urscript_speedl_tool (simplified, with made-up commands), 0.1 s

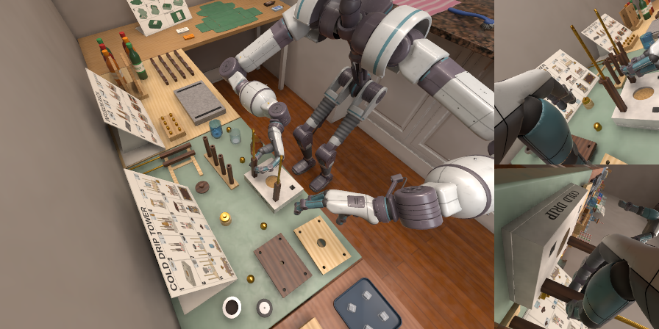R 9 763 525, -79 20 -58, 59 0 -81, 13, tips 21 39 153, 29 72 154, 5 73 154. L 199 682 289, -34 94 6, 92 34 -20, 119, tips 22 14 152, 30 -130 154, 6 -130 154. Base. Camera 861, -3 82 58, 100 4 0

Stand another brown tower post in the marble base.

right: speedl(in_tool([0.011, 0.001, -0.001, 0.00, 0.00, 0.00]), a=5)
right: rq_move(231)
right: set_thumb([-0.011, -0.174, 0.050])
right: set_index([0.002, 0.104, 0.038])
right: set_middle([-0.004, 0.059, 0.024])
left: speedl(in_tool([0.000, 0.000, 0.000, 0.00, 0.00, 0.00]), a=5)
left: rq_move(0)
left: set_thumb([0.000, 0.000, 0.000])
left: set_index([0.000, 0.000, 0.000])
left: set_middle([0.000, 0.000, 0.000])
set_base([0.000, 0.000, 0.00])
